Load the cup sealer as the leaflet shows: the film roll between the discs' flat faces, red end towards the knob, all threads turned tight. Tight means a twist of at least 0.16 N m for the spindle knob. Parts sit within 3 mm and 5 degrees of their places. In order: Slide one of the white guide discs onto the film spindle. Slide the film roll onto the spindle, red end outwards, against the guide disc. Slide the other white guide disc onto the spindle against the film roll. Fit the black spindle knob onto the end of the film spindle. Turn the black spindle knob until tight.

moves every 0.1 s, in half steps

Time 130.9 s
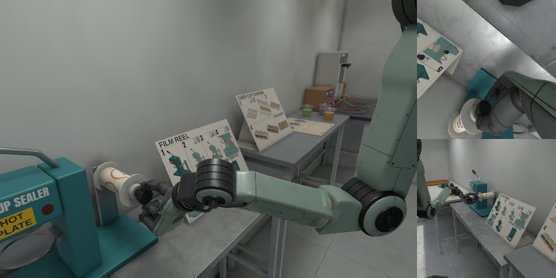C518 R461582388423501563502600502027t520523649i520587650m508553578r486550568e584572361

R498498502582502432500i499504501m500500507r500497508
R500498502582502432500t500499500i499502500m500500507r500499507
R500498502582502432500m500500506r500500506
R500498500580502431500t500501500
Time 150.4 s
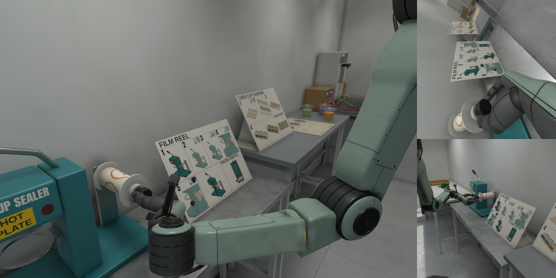C518 R460582388423500564552559562020t519528648i520583649m508552584r487548575e568568355

R502500500445500545500t502511498i502489498m500500496r500500497
R502500500438500552500t501509498i501491498m500500496r500501497
R502500500437500554500t502512498i501489498m500500496r500501497
R502500500435500555500t502515497i501487497m500500496r500501497
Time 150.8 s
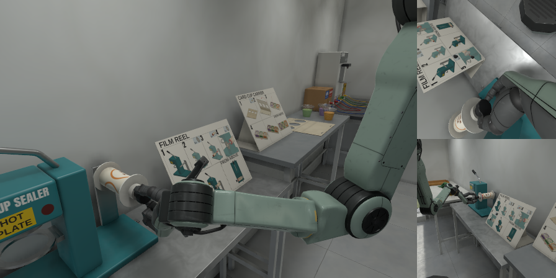C518 R460582388424500564526592530020t517528648i521582649m508552580r487549571e575570359

R502500500435500555500t506518496i502485496m500501497r500501497
R502498500437500556500t509521495i502483495m500501498
R504498503440498552500t512523494i502482494m500502498r500501498
R505498505452498540500t514522495i502483495m500501499r500502499
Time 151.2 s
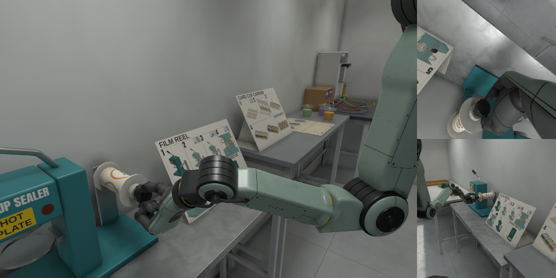C518 R460582387423501564483596478016t510531647i520579648m508554576r486551568e587572363

R509498506468500529500t517521495
R511500508478500520500
R509502508483500515500t520519495
R511502508488500510500
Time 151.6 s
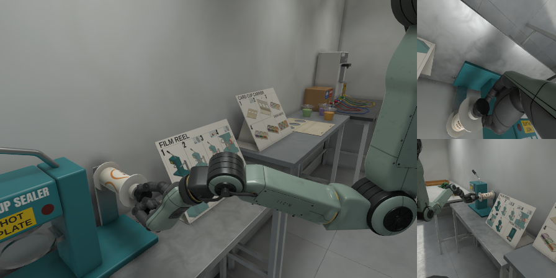C518 R459581387423500564471589464013t510534646i521579648m508554576r487552568e592573364

R513506508493502507500t511516496i502483495
R512506510495502505500
hold
hold
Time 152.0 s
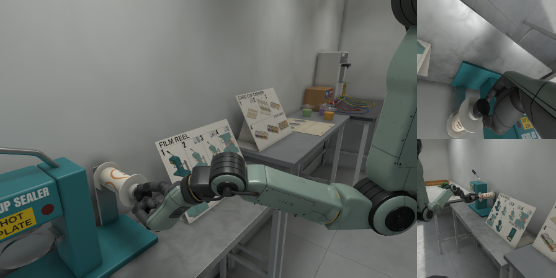C518 R459581387423500564468587461013t508535646i521579648m508554576r487552568e593573364

hold
R504498503500500500500
hold
Rt512521495i503479494
hold
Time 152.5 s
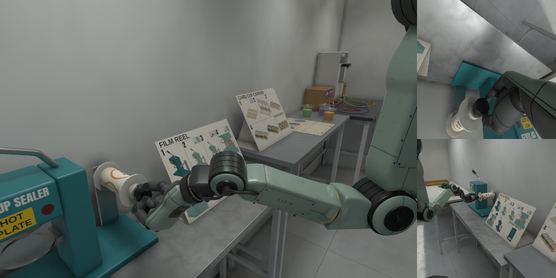C518 R459581387423501563469587461012t509535646i521579648m508554576r487552568e593573364

R502498500500500500500
hold
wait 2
Rt508519495
R502500500500500500500
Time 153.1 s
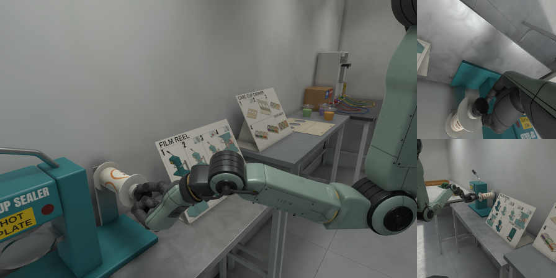C518 R459580387423501563469587461011t511536646i521578649m508554576r487552568e592573364

hold
Rt508521494i504478493
hold
R504500503t504513497i502486496
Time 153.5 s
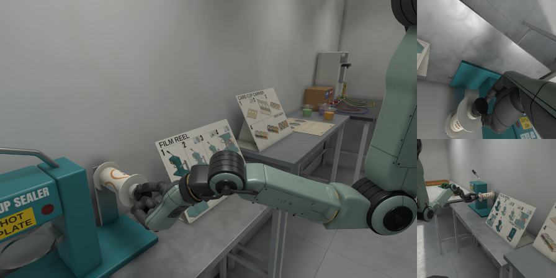C518 R459580386422501563469587461011t511536647i522577649m508554576r487552568e592573364

R510506510500502502500t500502500i499498500
R516508513t500499500i499501500
R514508513
Rt503500500i500499499
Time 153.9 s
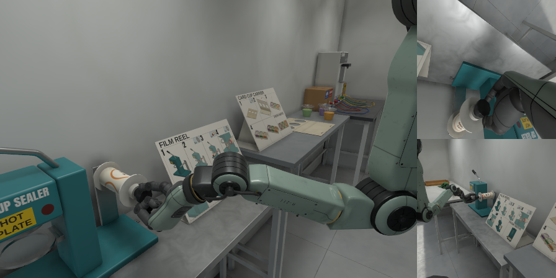C518 R460581388423500563468586461017t507532647i520582650m508554576r487552568e594573364

Rt504500500i500498499
Rt505498500i500501499
Rt510491501i500507500m500499506r500498505
Rt513486502i500513501m500499507r500499506
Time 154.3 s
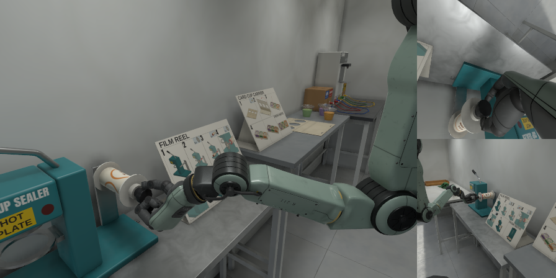C518 R461582388423501564468586461025t513526647i520586649m508553579r487551570e595573364

Rt513486502m500500507r500499506
Rt505494501i500505500m500500507r500499506
Rt500500501m500499506r500498505
R505498495502500500500t498500500i500501500m500499505r500498504
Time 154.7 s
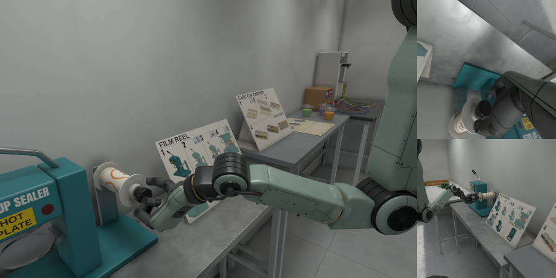C518 R461582388423500564468587461037t520517649i520594650m508552588r487549578e595573364

R517498485505500497500t498496500i499505500r500499503
R529500477510500492500t499492499i499508500
R533500474515500486500t500491500i500510500
R531500473519500483500
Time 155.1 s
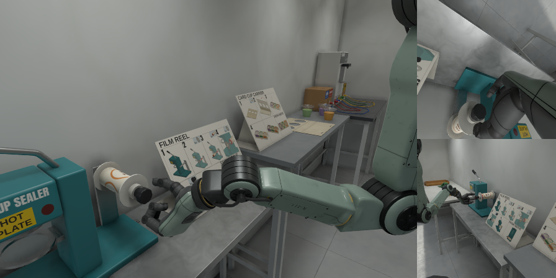C518 R467581383423501564475592469050t519509649i519604650m508552589r487548580e598573364

R525500476524500482500i500503500
R522500482524500480500
R519500485524500480500
R515500486521500484500
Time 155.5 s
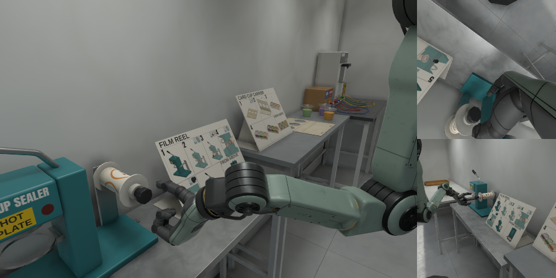C518 R472581379422500563489599487053t520507649i519605650m508552589r487548580e597573364

R510500490515502486500
R505500495510502492500
hold
R500500500
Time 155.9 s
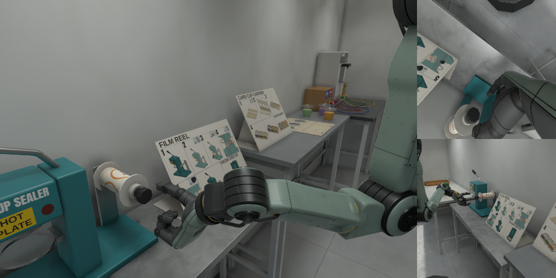C518 R473581378423500564494600493053t520507649i519605650m508552589r487548580e595573363

hold
hold
hold
hold
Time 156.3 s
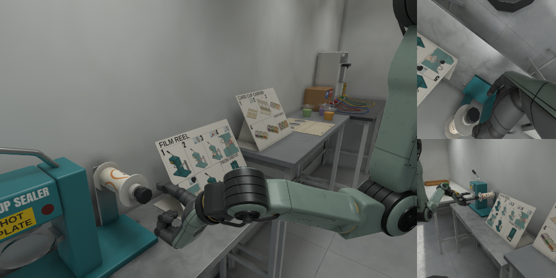C518 R473581378423500564494600493053t520507649i519605650m508552589r487548580e595573363

hold
hold
hold
hold
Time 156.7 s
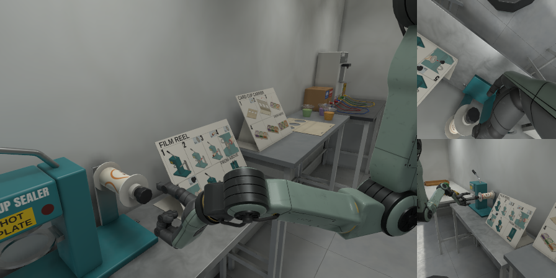C518 R473581378423500564494600493053t520507649i519605650m508552589r487548580e595573363

done
